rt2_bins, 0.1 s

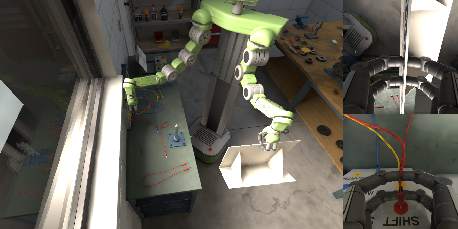R 616 -373 177, 4 -4 -100, 67 75 0, 0, tips 19 -5 127, 18 4 128, -18 10 128, -18 -11 128. L 366 493 286, 0 1 -100, 70 72 1, 0, tips 18 13 129, 18 -2 128, -18 -2 129, -18 13 130. Base. Camera 1126 437 1250, -48 -41 -78, -64 77 -1

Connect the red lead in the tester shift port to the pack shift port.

0 130 128 128 128 128 128 255 128 128 128 128 128 128 128 128 128 128 128 128 128 128 128 128 128 128 255 128 128 128 128 128 128 128 128 128 128 128 128 128 128 128
